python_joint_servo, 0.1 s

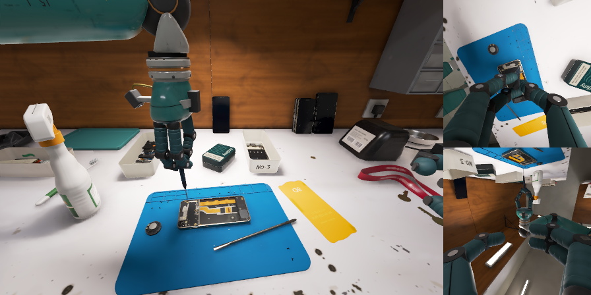R joints -15 49 3 120 -40 44 -5, 338 -223 932, 50 87 0, -87 50 -1, 33, tips 0 -26 130, 12 25 131, -12 24 131. L joints 78 39 -63 96 -104 94 54, 462 71 873, 0 0 -100, 96 -27 0, 0, tips 0 9 145, 12 -7 147, -12 2 144. Torso joints 470. Base. Head -1 29. Camera 199 -1 1047, 88 -1 -48, -1 -100 0
right.servo_j([-0.254, 0.862, 0.047, 2.088, -0.702, 0.766, -0.095])
right.gripper.move(0.033)
right.move_thumb(0.000, -0.026, 0.130)
right.move_index(0.012, 0.025, 0.131)
right.move_middle(-0.012, 0.024, 0.131)
left.servo_j([1.366, 0.673, -1.093, 1.671, -1.821, 1.634, 0.948])
left.gripper.move(0.000)
left.move_thumb(0.000, 0.009, 0.145)
left.move_index(0.012, -0.007, 0.147)
left.move_middle(-0.012, 0.002, 0.144)
torso.move(0.470)
base.move(0.000, 0.000, 0.000)
head.move(-0.010, 0.498)

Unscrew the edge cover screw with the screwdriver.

right.gripper.move(0.034)
right.move_middle(-0.012, 0.025, 0.131)
left.servo_j([1.389, 0.694, -1.130, 1.680, -1.796, 1.605, 0.467])
left.move_thumb(0.000, -0.004, 0.139)
left.move_index(0.012, 0.010, 0.139)
left.move_middle(-0.012, 0.006, 0.142)
head.move(-0.010, 0.495)
